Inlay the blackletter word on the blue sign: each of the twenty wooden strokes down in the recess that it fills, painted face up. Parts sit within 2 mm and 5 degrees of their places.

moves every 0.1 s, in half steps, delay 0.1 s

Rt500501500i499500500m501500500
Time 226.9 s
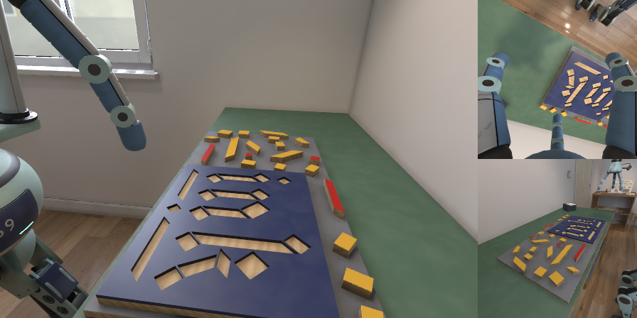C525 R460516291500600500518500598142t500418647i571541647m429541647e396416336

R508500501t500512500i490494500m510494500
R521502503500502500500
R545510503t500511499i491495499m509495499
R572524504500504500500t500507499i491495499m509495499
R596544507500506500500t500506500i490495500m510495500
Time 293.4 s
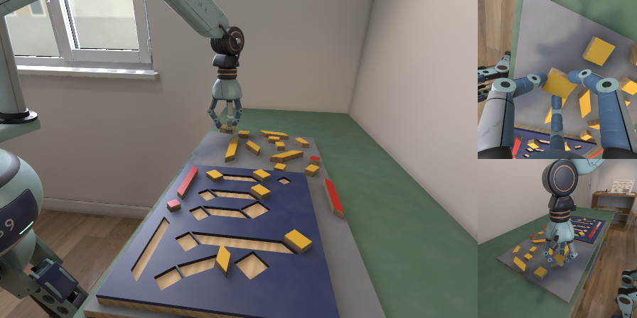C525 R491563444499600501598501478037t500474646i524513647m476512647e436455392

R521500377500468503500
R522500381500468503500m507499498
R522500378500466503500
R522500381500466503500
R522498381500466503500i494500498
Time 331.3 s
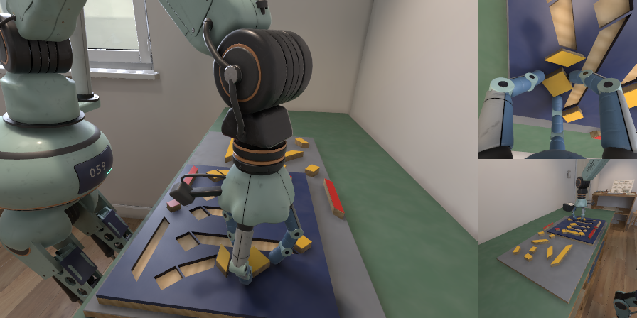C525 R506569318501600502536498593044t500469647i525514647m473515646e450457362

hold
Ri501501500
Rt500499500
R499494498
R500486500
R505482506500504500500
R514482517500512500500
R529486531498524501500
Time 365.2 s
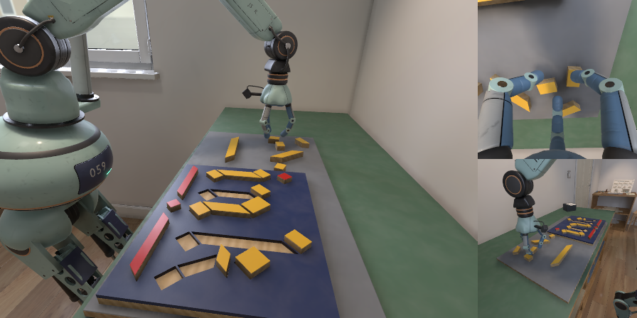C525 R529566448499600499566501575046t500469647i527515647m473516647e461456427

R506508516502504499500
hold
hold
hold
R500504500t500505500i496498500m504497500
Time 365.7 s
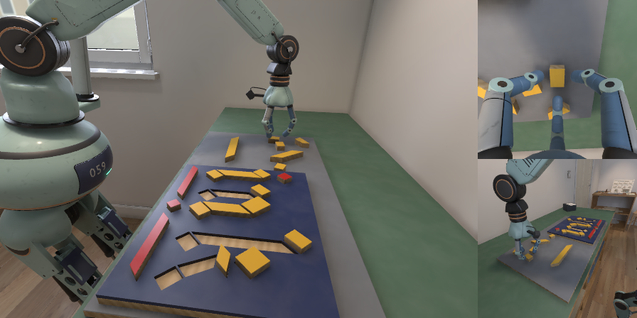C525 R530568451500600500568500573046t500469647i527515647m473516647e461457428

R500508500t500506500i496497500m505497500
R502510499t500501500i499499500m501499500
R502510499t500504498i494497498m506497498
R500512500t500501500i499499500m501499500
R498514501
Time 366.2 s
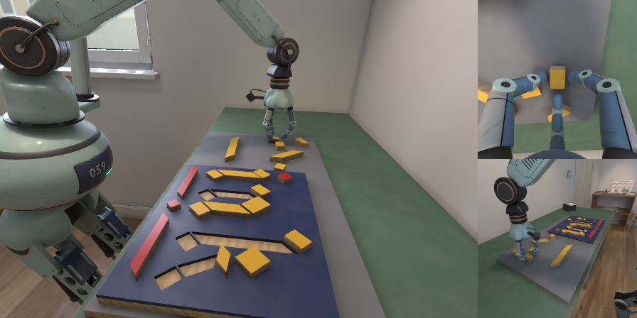C525 R530570451500600500568500573035t500474646i522513646m478513646e462459428

R500514500
R500510500
hold
hold
hold
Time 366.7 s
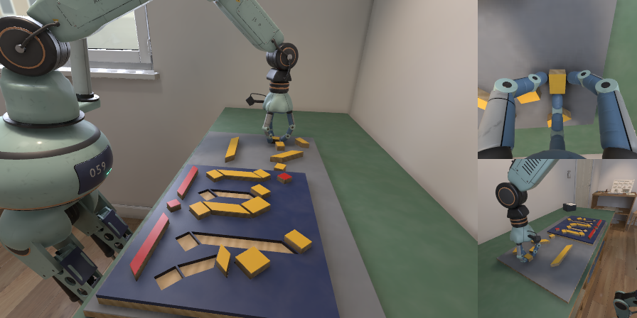C525 R530572451500600500568500573035t500474647i522512647m478513647e463460428

Rt500505500i496498500m505497500
hold
Rt500506500i495498500
Rt500506500i495498500m505497500
Rt500503499i497498499m504498499
Rt500504498i495496497m506497497
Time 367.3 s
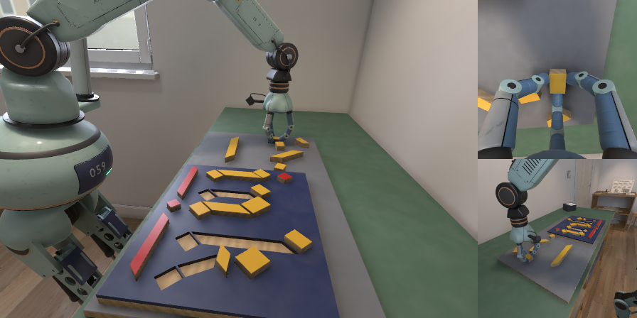C525 R530572451500600500568500573026t500480648i519512647m482510648e463460428

R500494500
R500482500t500504498m504498498
R495468491500502500500i497496498m501499499
R486456475500506500500t500503498m499500500
R477460451500510500500i498496498
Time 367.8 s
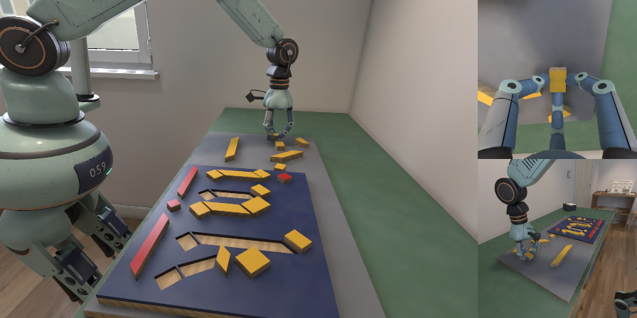C525 R529567450500600500569500573023t500480647i518511646m485509645e460454426

R464478428498516501500
R456492409496520501500i498496499m502499499
R450498398496522501500
R446500394496524501500
R444500392496524501500
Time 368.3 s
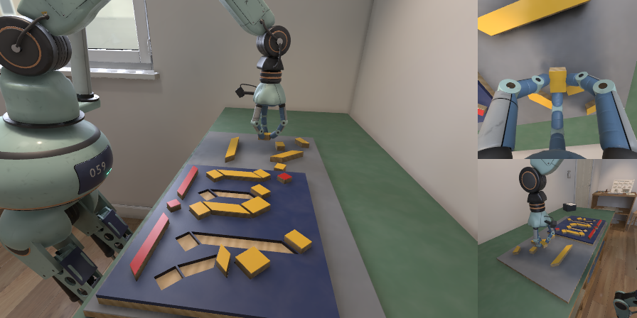C525 R520563430500600498579501562024t500480646i519511646m485509645e454444417

R446500394496524501500
R446500394494524502500
R446500394494524502500i496495498
R447500392496522501500
R447500392496522501500
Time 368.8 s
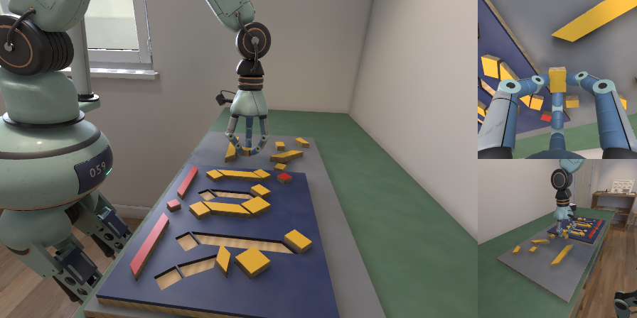C525 R503563397498600495592503540024t500479646i519511646m485509645e445435402

R446498394494524500500t500504499
R447500395494524500500
R449500401496522501500
R459504419496518501500
R471510438496514501500
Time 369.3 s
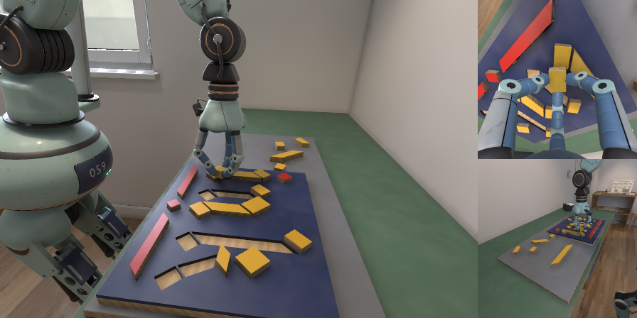C525 R490563371498600493598504521024t500480646i519511646m485509645e440432393

R482516463496508501500
R493516485t500503499i497496498
R497510497
hold
hold
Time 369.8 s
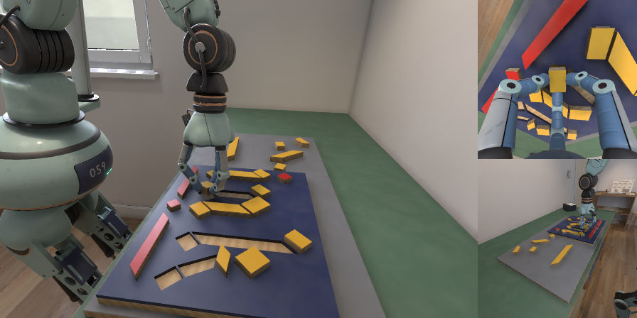C525 R485566362497599490599505514024t500479647i519511646m485509645e440433388

hold
R502504499507504505500
R503506497513506510500
R503506495513506510500
R502504496510504505500
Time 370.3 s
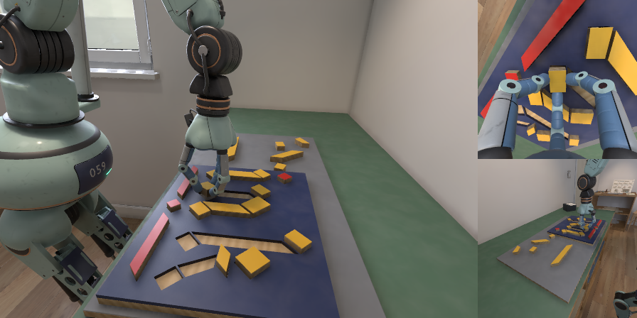C525 R485567362492600496599508512024t500479647i519511646m485509645e442435387

R500506500505502503500
hold
R501504504
R501504504502500499500
R498504501506500498500
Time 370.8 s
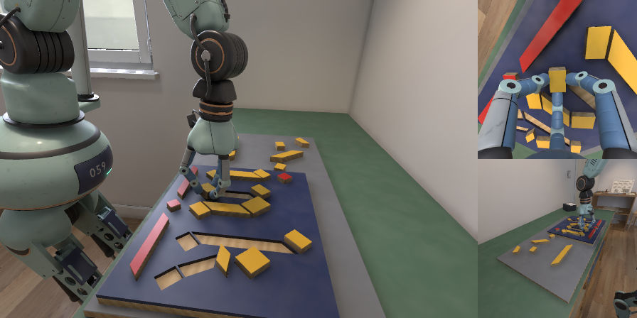C525 R485568362490599500599510511024t500479647i519511646m485509645e444437385

R500504497510500497500
R499504496513500497500
R499502496512500495500
hold
R499500498503500500500
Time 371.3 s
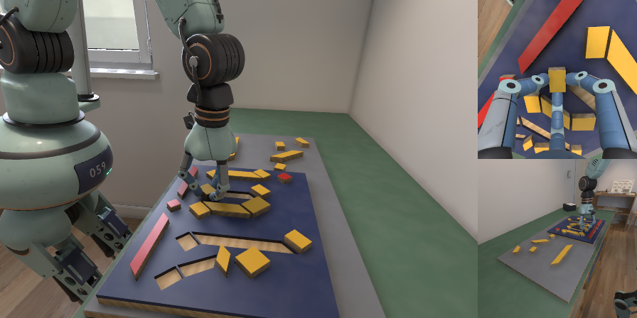C525 R485569362493599509599505512024t500479647i519510646m485509645e443438382

Ri497497499m500499500
hold
Rt500503499i498498499
Rt500501500i499499500m501500500
Rt500499500i501500500m499501500
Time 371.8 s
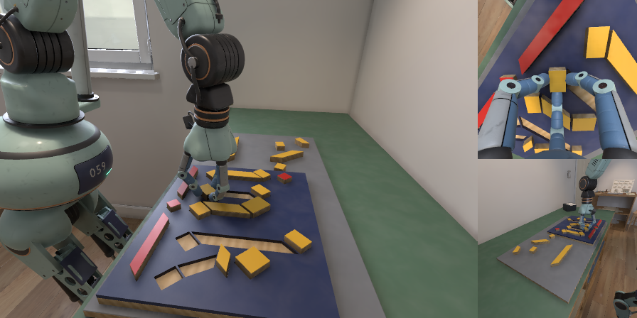C525 R485569361493599510599506512024t500479647i519511646m485508645e443438381

Rt500496500i503501500m497502500
Rt500497500
hold
Rt500499500i500501500m498502501
Rm497502501
R500498500
R500490500m497502501
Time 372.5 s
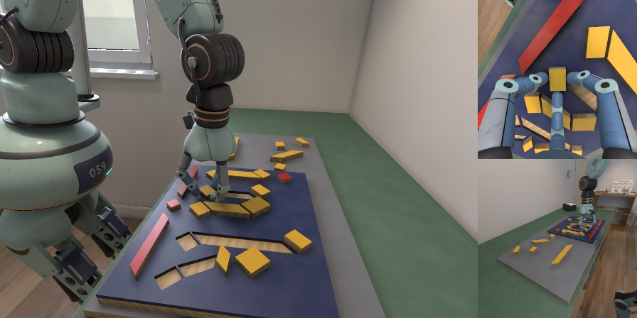C525 R485569361493599510599506512032t500475647i521513646m481511646e443438381

R503482503500502500500
R512480514500506500500
R523482530498512501500
R540490553498522501500
R555496574497532500500
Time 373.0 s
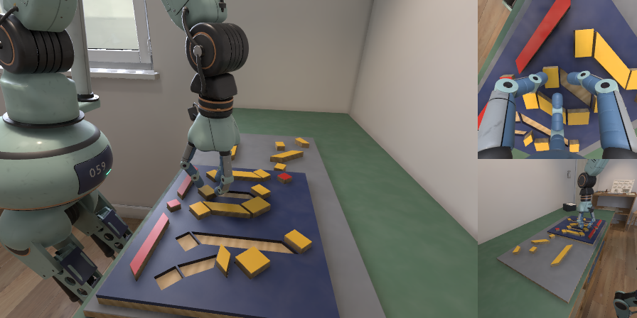C525 R489565366493599510600507504033t500475647i521513646m479512646e443436386

R564500587496536501500
R568500592498538501500
R572500596498542501500
R572500596497542500500
R573500598497542500500
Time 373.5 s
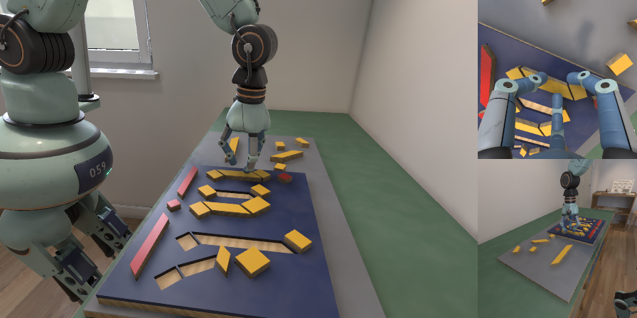C525 R507564391495600508595508468033t500475647i521513646m479512646e451441398

R572500599497542500500
R572500596496542498500
R572500596496542498500
R572500596497540497500
R573500598496540498500
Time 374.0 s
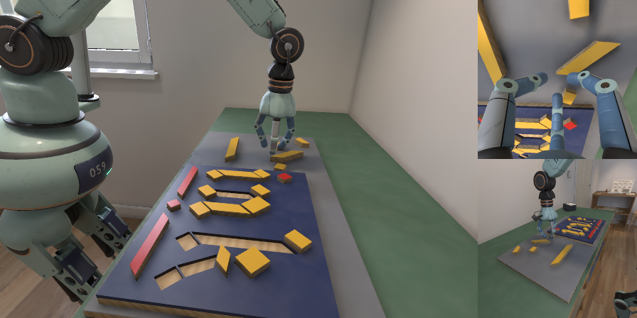C525 R525564415497600506578506437033t500475647i521513646m479512646e458449408

R573500598496542498500
R572502596496542498500
R563508586497536497500
R554514572497530497500
R540516553497522497500
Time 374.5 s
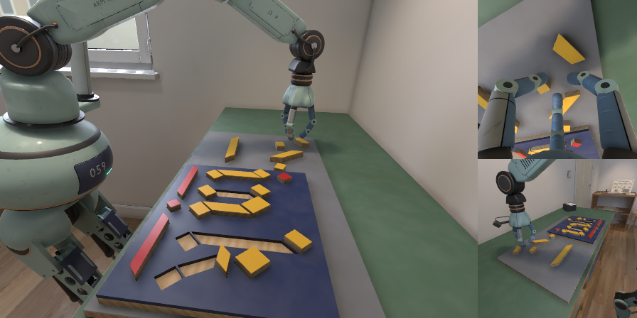C525 R544565441499600502549502413033t500475647i521513646m479512646e468467422

R525514532497514497500
R512508514
hold
hold
hold
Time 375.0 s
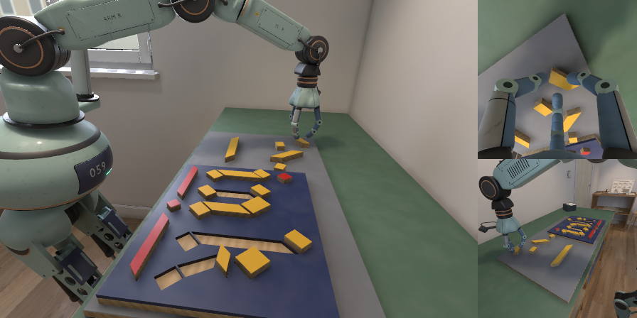C525 R551568449500600500539500408033t500475647i521513646m479512646e471478428

R500508500
R497514500501502502500
R497518500
R500518500500500500500
R500514500
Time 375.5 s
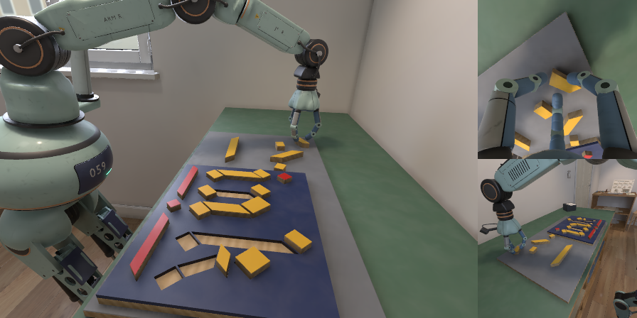C525 R550571449499600501538501407033t500475647i521513646m479512646e471480428

R500508500
hold
hold
hold
Rt500506500i496498500m504498500
hold
